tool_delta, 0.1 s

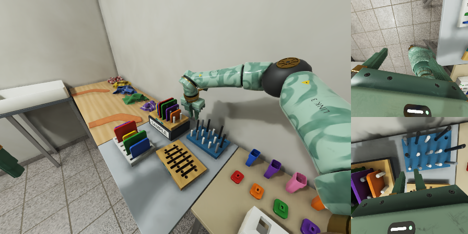R 100 359 517, 20 96 19, 74 -2 -67, 24. L -411 248 121, 0 100 -1, 93 1 38, 110. Base. Head -22 35. Camera 531, 0 58 82, 100 0 0

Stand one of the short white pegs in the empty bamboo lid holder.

R497499518499503510500 L500500500 B500500500 E499500
